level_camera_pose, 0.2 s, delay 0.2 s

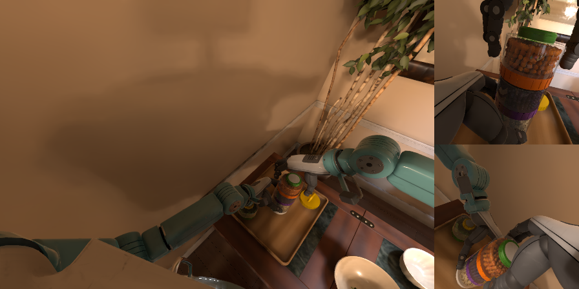R 225 463 279, 1 100 -1, -74 1 67, 77, tips 15 0 124, 21 92 126, 4 93 125. L 218 571 279, 75 62 -25, -32 0 -95, 61, tips 15 -9 124, 21 -85 125, 4 -85 125. Base. Camera 621, 0 72 69, 100 0 0
R556616320501600499426501567077t500500500i500500500m500500500 L555643320575562475468500405061t500500500i500500500m500500500 B500500500

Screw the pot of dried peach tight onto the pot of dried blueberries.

R556616320500600500400500492077m500501500 L555643320575562475468500405046t501472496i499520498m500511498
